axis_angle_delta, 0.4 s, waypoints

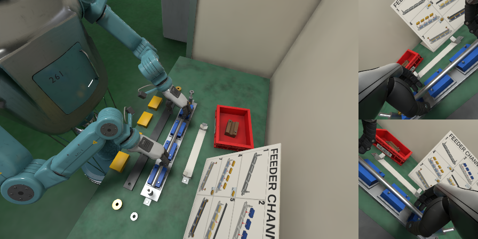R 502 -113 70, 0 0 -100, 100 0 0, 39, tips 15 20 124, 21 74 125, 4 74 125. L 506 96 73, 0 0 -100, -100 -1 0, 38, tips 15 -21 124, 21 -74 126, 4 -74 125. Base. Camera 642 -284 634, -18 53 -83, 94 35 3

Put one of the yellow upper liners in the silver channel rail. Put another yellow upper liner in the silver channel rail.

right position: -13.5 -4.7 -2.0; rotation: -0.39 0.16 0.90 0.8; gripper: 6.6; thumb: 0.0 -1.4 0.0; index: 0.0 1.3 0.0; middle: 0.0 1.3 0.0
left position: -13.8 -4.4 -2.2; rotation: -0.75 0.07 -0.65 0.7; gripper: 6.6; thumb: 0.0 1.4 0.0; index: 0.0 -1.4 0.0; middle: 0.0 -1.4 0.0
base: 0.0 0.0 0.0
